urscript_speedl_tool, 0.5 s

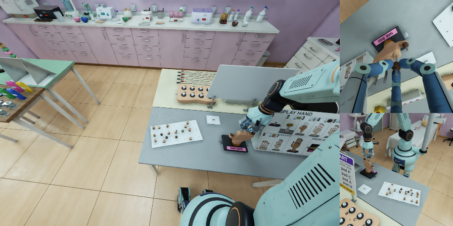R 409 532 298, 0 100 0, -40 0 92, 14, tips 0 -15 146, 13 7 146, -13 7 146. Base. Camera 763, 0 81 59, 100 0 0

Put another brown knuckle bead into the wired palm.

speedl(in_tool([0.000, 0.000, 0.067, 0.00, 0.00, 0.00]), a=5)
rq_move(255)
set_thumb([0.000, -0.004, 0.001])
set_index([0.009, 0.004, 0.005])
set_middle([-0.009, 0.005, 0.005])
set_base([0.000, 0.000, 0.000])
